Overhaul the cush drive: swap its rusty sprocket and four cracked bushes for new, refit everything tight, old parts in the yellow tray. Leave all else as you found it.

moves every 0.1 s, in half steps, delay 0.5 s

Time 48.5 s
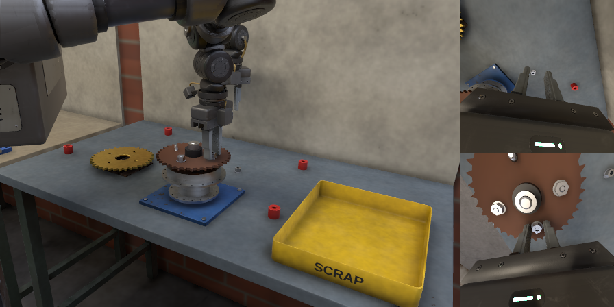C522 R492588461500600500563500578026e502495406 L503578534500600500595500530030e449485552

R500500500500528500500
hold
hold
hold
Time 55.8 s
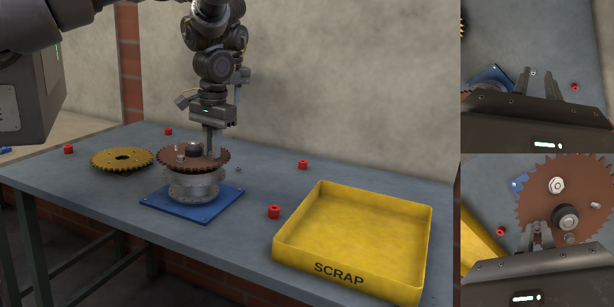C522 R491588461500600500416500554016e496482410 L502578534500600500595500530030e449485552

R499498502500390500500
R500496500500428500500e501498498
R500494500
hold
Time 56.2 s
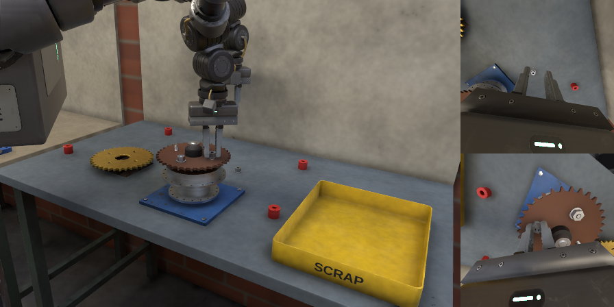C522 R492588461500600500404500473016e496482410 L503578534500600500595500530030e449485552

hold
R500498500
hold
hold
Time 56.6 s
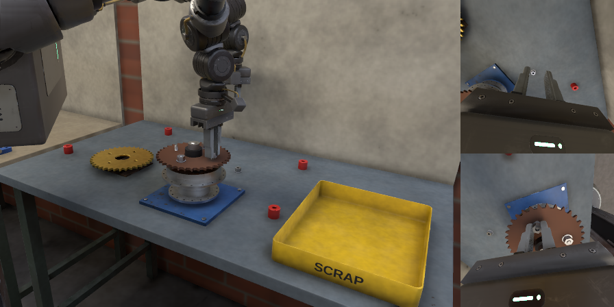C522 R492588461500600500447500415016e496480411 L503578534500600500595500530030e449485552

hold
R498468499500510500500 L492500474500512500500
R502440495500526500500 L485500445500524500500
R523440473500556500500 L477498413501536498500
R545462448500584500500 L471496393500544500500
R565482426499598502500 L469498382500550500500
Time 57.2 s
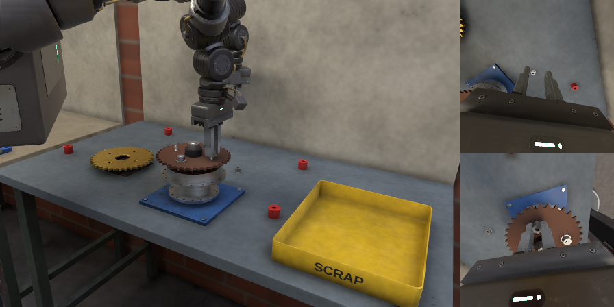C522 R492587461500600500448500415016e496480411 L502578534500600500595500530030e449485552

R574496417499602502500 L472500380500550500500
R573508419500600500500e536516418 L470500384499550502500
R566516424501600498500e530522426 L469498388499548502500
R555528435498600499500 L471498402500542500500
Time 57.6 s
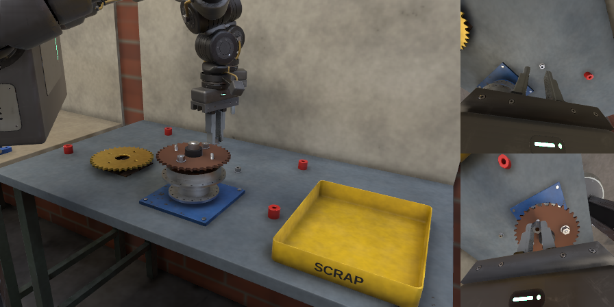C522 R494577458501600500426500433016e496475406 L499578522500600500599500511030e450484550

R546546446498602499500 L476498420498536499500
R535576461500600500500 L484500443497526501500
R525602474500600500500 L488502462499518502500
R515618487498596499500 L494500478500510500500
